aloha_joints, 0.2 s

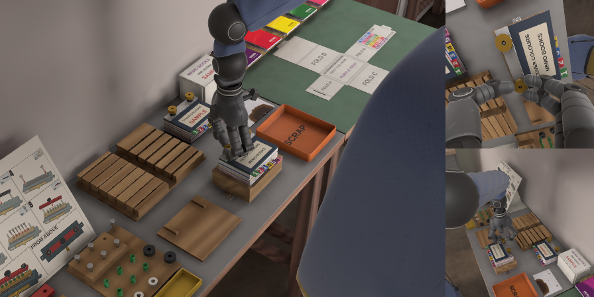R joints 91 27 -114 107 -67 -6 -7, 681 -82 911, 0 1 -100, -100 9 0, 14, tips 0 -20 158, 15 16 160, -15 16 160. Torso joints 844. Base. Camera -295 657 2028, 59 -44 -67, -59 -81 0
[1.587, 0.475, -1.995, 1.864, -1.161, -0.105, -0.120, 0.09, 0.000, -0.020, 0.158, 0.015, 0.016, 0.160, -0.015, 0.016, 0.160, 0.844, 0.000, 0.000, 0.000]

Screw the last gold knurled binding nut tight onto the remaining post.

[1.572, 0.470, -1.979, 1.857, -1.181, -0.112, 0.294, 0.00, 0.000, -0.013, 0.155, 0.015, 0.009, 0.156, -0.015, 0.008, 0.156, 0.846, 0.000, 0.000, 0.000]
